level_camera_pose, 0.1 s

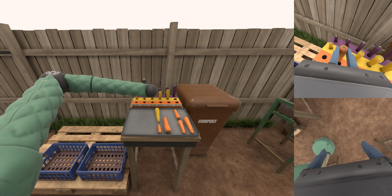R 667 205 140, 0 100 0, 98 0 -21, 110. L -25 340 771, -23 42 88, 97 0 25, 22. Base. Head 12 27. Camera 500, 0 46 89, 100 0 0
R667551285500600500598500479110 L494585443477542588597500525022 B500500500 E500500

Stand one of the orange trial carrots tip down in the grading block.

L494590443477541588597500525018
